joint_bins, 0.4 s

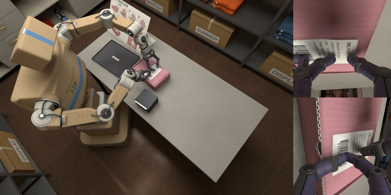R joints 68 -6 -64 64 -51 -42 83, 533 103 82, 50 45 -74, 55 49 68, 0, tips 0 0 141, 0 11 147. L joints 90 24 -90 64 -57 2 -7, 590 157 91, 36 -37 -86, 74 67 2, 19, tips 0 16 145, 0 -19 147. Torso joints 457. Base. Camera 595 -535 1125, -7 41 -91, 100 -3 -9

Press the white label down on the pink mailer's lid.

127 127 127 126 130 128 127 0 128 137 122 128 114 118 126 128 128 128 128 128 128 42 128 130 129 128 128 128 128 128 128 128
